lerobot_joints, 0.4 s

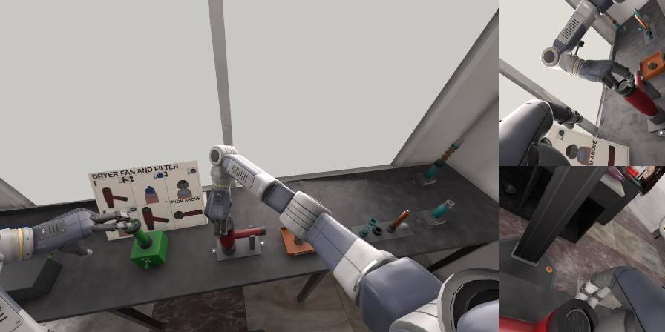R joints -11 62 -45 33 69 -110 -125, 470 22 208, 0 0 -100, -96 29 0, 52, tips 15 15 124, 23 82 126, 6 81 125, -10 43 56, -22 42 51. L joints 59 26 -12 104 74 -115 -70, 396 314 337, 30 -22 -93, -42 85 -33, 96, tips 15 12 123, 24 -105 125, 6 -106 125, -10 -41 66, -21 -39 60. Torso joints 707. Base. Camera 116 -10 812, 71 -10 -69, -14 -99 0
{"right_j1.pos": -10.8, "right_j2.pos": 62.2, "right_j3.pos": -45.2, "right_j4.pos": 33.3, "right_j5.pos": 68.6, "right_j6.pos": -110.0, "right_j7.pos": -124.8, "right_grip.pos": 54, "right_thumb_x.pos": 15.2, "right_thumb_y.pos": 14.7, "right_thumb_z.pos": 124.3, "right_index_x.pos": 23.2, "right_index_y.pos": 81.7, "right_index_z.pos": 125.6, "right_middle_x.pos": 5.7, "right_middle_y.pos": 81.5, "right_middle_z.pos": 125.4, "right_ring_x.pos": -10.4, "right_ring_y.pos": 43.2, "right_ring_z.pos": 56.1, "right_little_x.pos": -22.1, "right_little_y.pos": 42.0, "right_little_z.pos": 51.2, "left_j1.pos": 59.1, "left_j2.pos": 26.1, "left_j3.pos": -12.3, "left_j4.pos": 104.0, "left_j5.pos": 74.4, "left_j6.pos": -115.3, "left_j7.pos": -69.7, "left_grip.pos": 100, "left_thumb_x.pos": 14.9, "left_thumb_y.pos": 12.3, "left_thumb_z.pos": 122.9, "left_index_x.pos": 23.8, "left_index_y.pos": -104.7, "left_index_z.pos": 124.7, "left_middle_x.pos": 6.1, "left_middle_y.pos": -106.3, "left_middle_z.pos": 125.3, "left_ring_x.pos": -9.5, "left_ring_y.pos": -40.7, "left_ring_z.pos": 65.8, "left_little_x.pos": -21.0, "left_little_y.pos": -38.7, "left_little_z.pos": 59.7, "t1.pos": 706.7, "forward.pos": 0.0, "left.pos": 0.0, "turn_left.pos": 0.0}

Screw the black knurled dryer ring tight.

{"right_j1.pos": -11.4, "right_j2.pos": 62.1, "right_j3.pos": -45.4, "right_j4.pos": 31.6, "right_j5.pos": 68.3, "right_j6.pos": -108.9, "right_j7.pos": -126.0, "right_grip.pos": 39, "right_thumb_x.pos": 16.9, "right_thumb_y.pos": 39.7, "right_thumb_z.pos": 119.3, "right_index_x.pos": 21.3, "right_index_y.pos": 68.5, "right_index_z.pos": 124.3, "right_middle_x.pos": 6.9, "right_middle_y.pos": 69.2, "right_middle_z.pos": 122.6, "right_ring_x.pos": -10.1, "right_ring_y.pos": 43.0, "right_ring_z.pos": 56.4, "right_little_x.pos": -21.7, "right_little_y.pos": 42.0, "right_little_z.pos": 51.3, "left_j1.pos": 59.1, "left_j2.pos": 26.1, "left_j3.pos": -12.3, "left_j4.pos": 104.0, "left_j5.pos": 74.4, "left_j6.pos": -115.3, "left_j7.pos": -69.7, "left_grip.pos": 100, "left_thumb_x.pos": 15.0, "left_thumb_y.pos": 12.5, "left_thumb_z.pos": 123.2, "left_index_x.pos": 23.8, "left_index_y.pos": -105.9, "left_index_z.pos": 124.5, "left_middle_x.pos": 6.0, "left_middle_y.pos": -106.5, "left_middle_z.pos": 125.2, "left_ring_x.pos": -9.5, "left_ring_y.pos": -40.7, "left_ring_z.pos": 65.8, "left_little_x.pos": -20.8, "left_little_y.pos": -38.6, "left_little_z.pos": 59.7, "t1.pos": 706.7, "forward.pos": -0.1, "left.pos": -0.1, "turn_left.pos": 0.0}
